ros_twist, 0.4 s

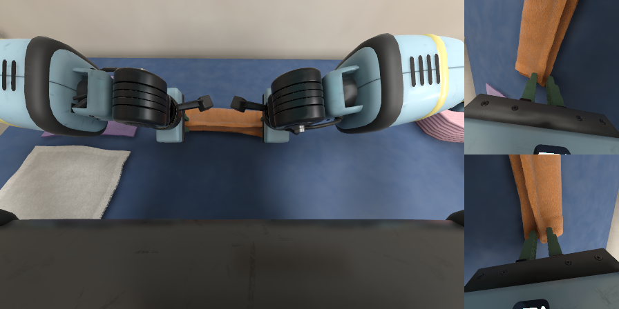R 501 -93 34, 51 2 -86, 86 1 51, 20. L 501 135 33, 51 0 -86, -86 -1 -51, 20. Base. Head 0 61. Camera 214 0 376, 48 0 -88, 0 -100 0

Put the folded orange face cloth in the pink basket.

right_twist: {linear: {x: -0.057, y: 0.000, z: 0.022}, angular: {x: 0.00, y: 0.18, z: 0.00}}
right_gripper: {position: 0.020}
left_twist: {linear: {x: -0.056, y: 0.000, z: 0.022}, angular: {x: 0.00, y: 0.19, z: 0.00}}
left_gripper: {position: 0.020}
cmd_vel: {linear: {x: 0.000, y: 0.000}, angular: {z: 0.000}}
head: {pan: 0.00, tilt: 0.00}
